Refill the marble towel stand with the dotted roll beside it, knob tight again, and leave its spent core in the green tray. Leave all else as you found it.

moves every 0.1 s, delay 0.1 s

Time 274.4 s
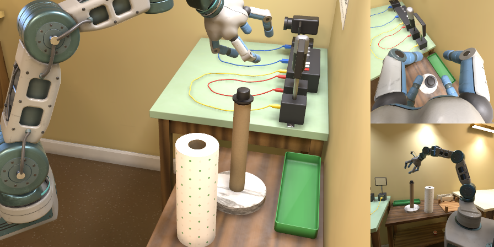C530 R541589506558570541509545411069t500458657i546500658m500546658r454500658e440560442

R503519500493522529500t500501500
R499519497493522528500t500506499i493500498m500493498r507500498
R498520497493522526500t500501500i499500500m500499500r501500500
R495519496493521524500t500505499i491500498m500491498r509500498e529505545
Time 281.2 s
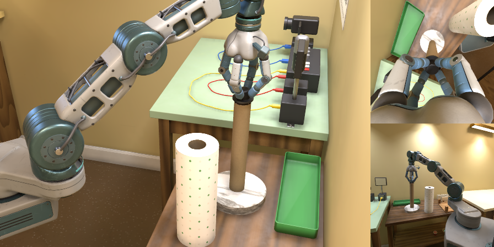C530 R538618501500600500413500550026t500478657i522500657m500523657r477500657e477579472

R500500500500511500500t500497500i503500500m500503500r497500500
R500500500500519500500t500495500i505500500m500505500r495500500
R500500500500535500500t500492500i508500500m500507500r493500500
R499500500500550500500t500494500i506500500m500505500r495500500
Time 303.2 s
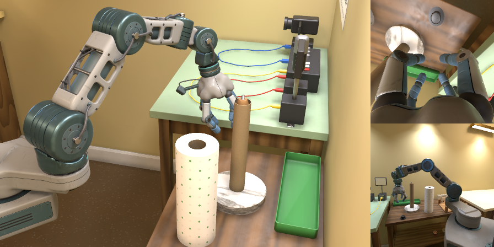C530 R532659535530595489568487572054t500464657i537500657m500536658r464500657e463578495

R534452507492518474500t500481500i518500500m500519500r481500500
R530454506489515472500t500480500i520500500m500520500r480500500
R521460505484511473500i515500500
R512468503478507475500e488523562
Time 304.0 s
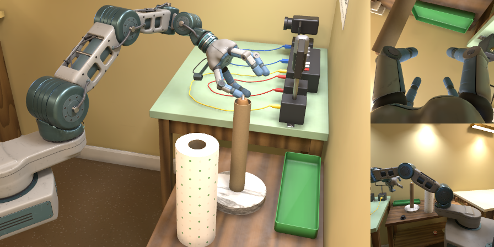C530 R547629536571543445569474568095t500443657i557500657m500557658r443500657e456588536

R471509472455491507500e474500520
R466515466454491514500e474501513
R465519462456493519500e476505507
R466521464460495520500e478510503
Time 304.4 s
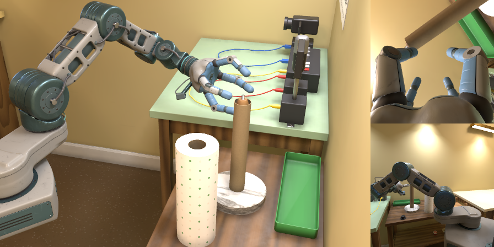C530 R535632523576514436558530576096t500443657i557500657m500557658r443500657e445587544

R472519471468496517500e483511500
R480514479478498513500e489510499
R490508488489500508500e493505498
R496503496496500503500
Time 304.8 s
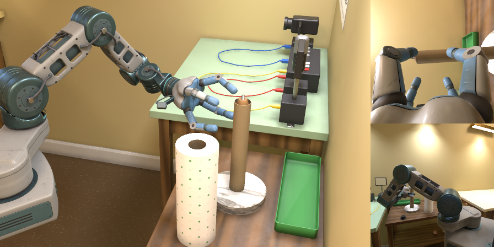C530 R525638513577505437544567559096t500443657i557500657m500557658r443500657e438591544

hold
hold
hold
R508501494t500505500i495500500m500495500r505500500
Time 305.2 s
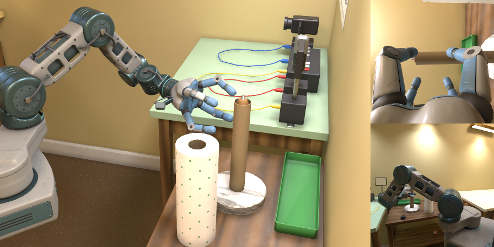C530 R524639512577505436542571557096t500443657i557500657m500557658r443500657e437591544

R516502487
R521502482t500505500i495500500m500495500r505500500
R521501483t500503500i495500500m500495500r505500500
R519501485t500500501i499500500m500499500r501500500
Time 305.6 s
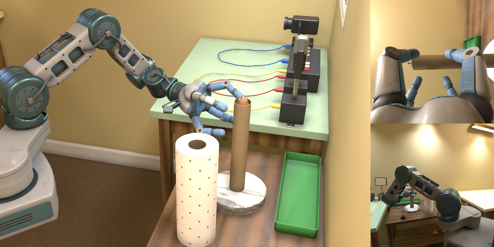C530 R531639506577505436542571557086t500448657i553500657m500553658r448500657e441592541

R516501487500500500500t500501500
R510501492
hold
hold
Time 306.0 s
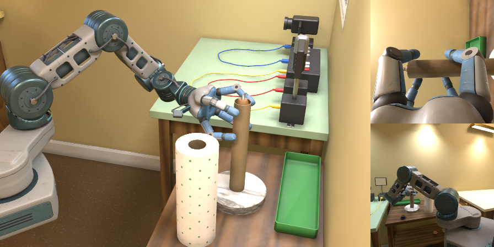C530 R537640502577505436542571557084t500449657i552500657m500552658r449500657e447592538

Rt500505500i495500500m500495500r505500500
hold
Rm500495500r505500500
Rt500505500i495500500m500495500r505500500
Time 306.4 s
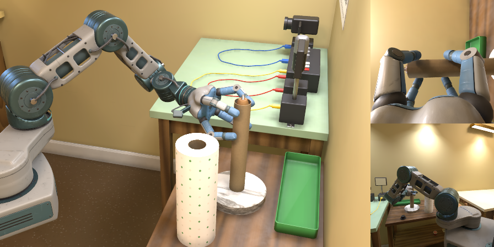C530 R537640502577505436542571557076t500453657i548500657m500548658r452500657e447592538

Ri495500500m500495500r505500500
Rt500504500i495500500m500495500r505500500
Rt500504500i495500500m500494500r505500500
Rt500499500i499500500m500494500r499500500
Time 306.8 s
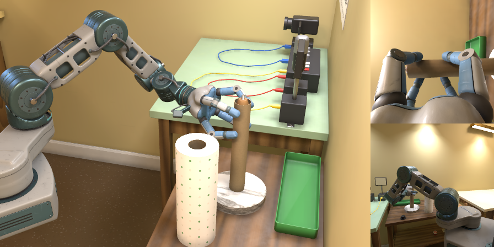C530 R537640502577505436542571557067t500457657i544500657m500543658r457500658e447592538

Rt500502500i497500499m500496499r504500499
Rt500505499i492500498m500492498r509500498
Rt500509498i487500497m500488496r514500497
Rm500488496r512500497
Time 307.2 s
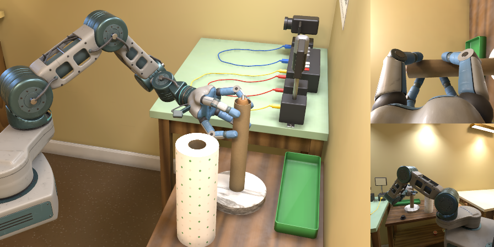C530 R537640502577505436542571557064t500458657i542500657m500541658r458500657e447592538

hold
hold
R500487500
R500473500
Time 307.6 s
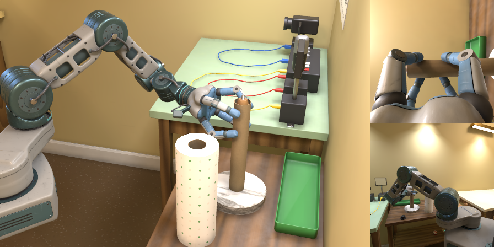C530 R537640502577505436542571557062t500459657i541500657m500540657r459500657e447592538

R499457499
R500447499
R500441500
R500439500
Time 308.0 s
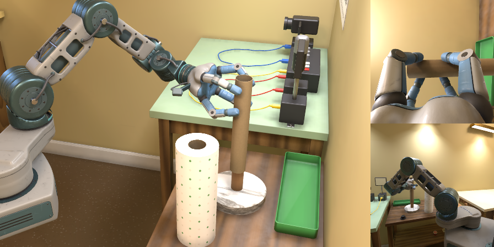C530 R536620502577505436542571557062t500459657i541500657m500540657r459500657e442581534

R500438500
R500438500e481480486
R501438500
R500439500
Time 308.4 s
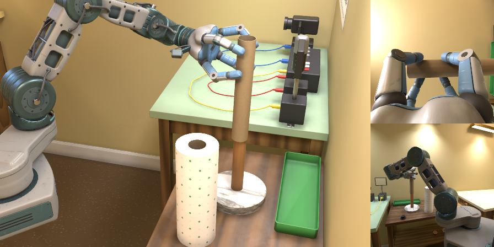C530 R537594502577506436542571557062t500459657i541500657m500540657r459500657e433569527

R500440499
R501443499500500499500
R503452500503499498500
R507466498507499498500
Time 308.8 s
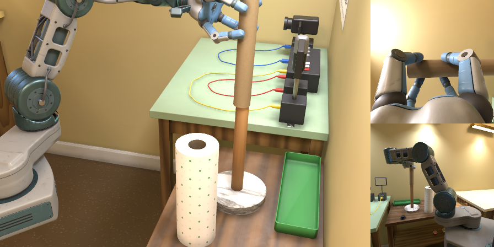C530 R537570502577506436542570557062t500459657i541500657m500540657r459500657e430564523

R514484494516498497500
R523501492525498496500
R530517488534498495500
R535530486539499495500
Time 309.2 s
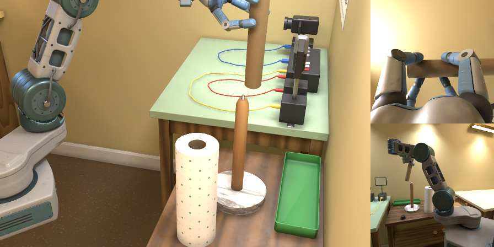C530 R544565499579520442544549575062t500459657i541500657m500540657r459500657e434563519

R535540483540501499500i489499497m501489497r510499497
R534547482539502503500i489499497m501489497r510499497
R531553481534502507500i489499497m501489497r510499497
R527556480529502511500i489499497m501489497r510499497
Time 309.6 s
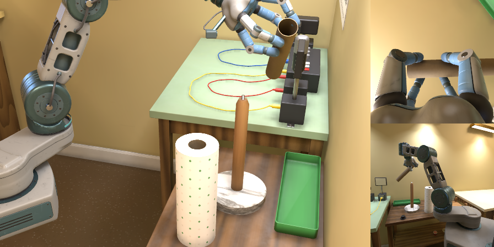C530 R559584493578548459547501588062t500459657i541500657m500540657r459500657e442563510

R523559480524503513500i489499497m501489497r510499497e528507477
R520560480520503514500i489499497m501489497r510499497e532510478
R517562483518503514500i489498497m501489497r510499497e533513478
R515563485516504514500t500507498i489498497m501489497r510499497
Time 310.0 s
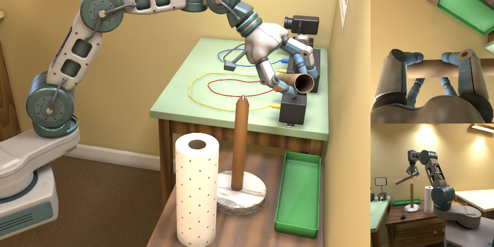C530 R568609485565572475553481583062t500459657i541500657m500540657r459500657e453565501

R512566489515505513500i489498497m501489497r510498497
R510566493514506512500i489498497m501489497r510498498
R508566495513507511500i489498497m501489497r510498498
R508567496512508511500i489498497m501489497r510498497
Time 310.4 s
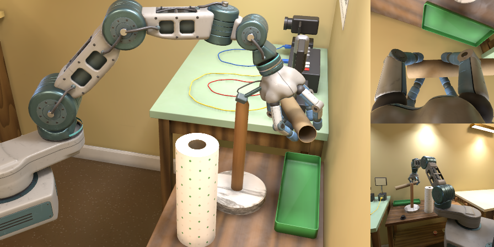C530 R572636481549586486564475573062t500459657i541500657m500540657r459500657e467573493

R506568498511509511500i489498497m501489497r511498497
R505567499510509510500i489498497m501489497r511498497
R504563501509509509500i489498497m501489497r510498497
R503558502508509508500i489498497m501489497r510498497
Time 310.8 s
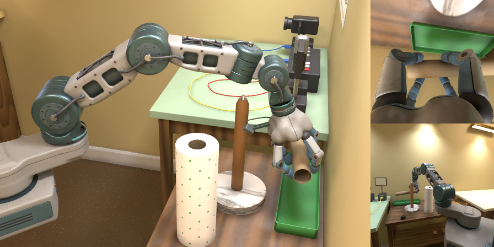C530 R575664481534594494577476560062t500459657i541500657m500540657r459500657e481585486

R502546502506507506500i488498497m501489497r510498497
R501532501504505504500i488498497m501489497r510498498
R500516501i488498497m501489497r510498498
R499506500501501501500i488498497m501489497r510498498
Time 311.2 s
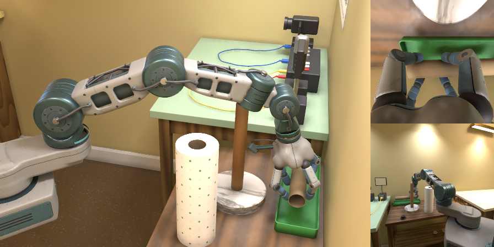C530 R575681481525597498584479550062t500459657i541500657m500540657r459500657e489597483

Ri488498497m501489497r510498497
Ri488498497m501490497r510498497
Ri488498497m501490497r510498497
Ri488498496m501489497r510498497
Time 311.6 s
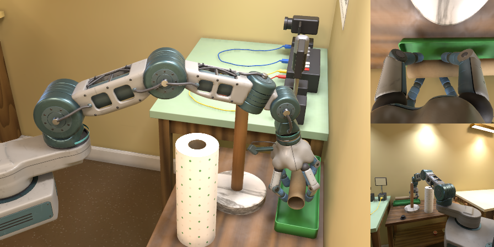C530 R575682481525597499584479549062t500459657i541500657m500541657r459500657e490598482

Ri488498496m501489497r510498497
Ri488498497m501489497r510498498
R501501500i489498497m501489497r510498497
R502508499i489498497m501489497r510498497
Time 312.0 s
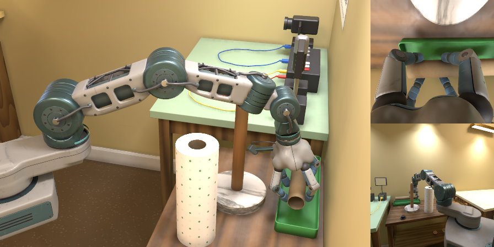C530 R575682481525597499584479550062t500459657i541500657m500541657r459500657e490598482

R503516497i489498497m501489497r510498497
R503519497i489498497m501489497r510498498
R503518497i489498497m501489497r510498498
R503516498i489498497m501489497r510498498
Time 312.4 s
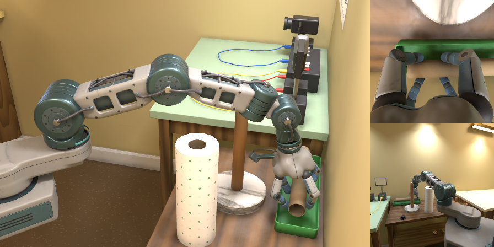C530 R576687481524597499584479550062t500459657i541500657m500541657r459500657e491602481

R503515499i489498497m501489497r510498497
R503514499i489498497m501489497r510498497
R503512498i489498497m501489497r510498497
R502507499i489498497m501490497r510498497
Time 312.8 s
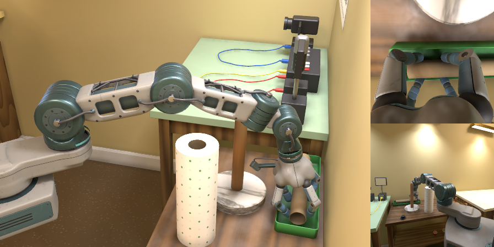C530 R577694480524597499584480550062t500459657i541500657m500541657r459500657e493607480

Ri489498497m501490497r510498497
Ri489498497m501489497r510498497
Ri489498497m501489497r510498498
Rt500505499i491498498m501492498r508499499
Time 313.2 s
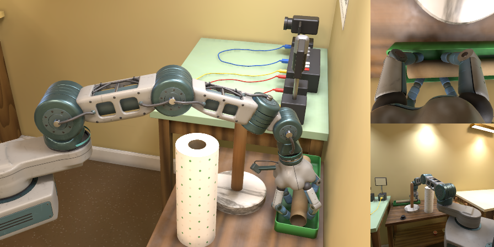C530 R578696480525597499584479550062t500459657i541500657m500541657r459500657e494608480

Rt500502499i497499499m500497499r503500499
Rt500499500i501500500m500501500r499500500
R500498500t500497500i503500500m500503500r497500500e498502502
R499496500t500496500i504500500m500504500r496500500
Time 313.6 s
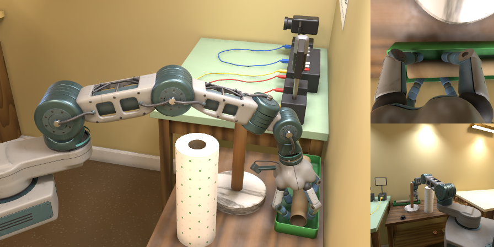C530 R578695480525597499584479550065t500458657i543500657m500542657r458500657e494608480

R497488501i503500500
R494477501
R489462500499499500500m500502500
R484450498497498500500t500494500i506500500m500507500r494500500
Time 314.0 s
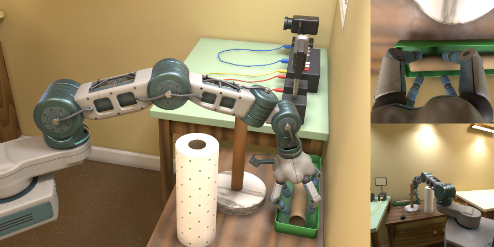C530 R576688480525597499584479550072t500455657i546500657m500545657r454500657e492604481

R478444493494496501500t500482500i518500500m500518500r482500500
R474443488491494501500t500482500m500517500r482500500
R471443485489492502500t500488500i513500500
R469444484488492502500
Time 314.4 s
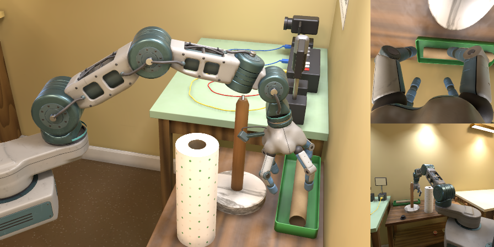C530 R567665476526596492580484558104t500438657i561500657m500561657r439500657e482587485

R466446485487493502500
R464447486487494502500t500495500i505500500m500506500r495500500
R460449489486495502500t500483500i517500500m500517500r483500500
R457453492485496502500t500473500i528500500m500528500r472500500
